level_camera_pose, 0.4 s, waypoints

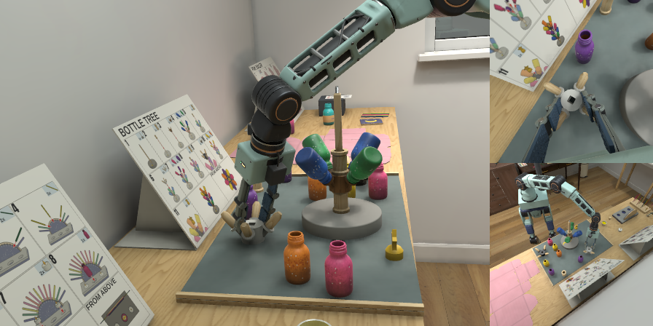R -17 398 957, -21 91 35, 85 0 53, 47. Base. Camera 458, -2 28 96, 100 8 0
R496599489479591535585500553047 B500500500

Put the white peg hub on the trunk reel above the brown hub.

R503565489478592533586502551040
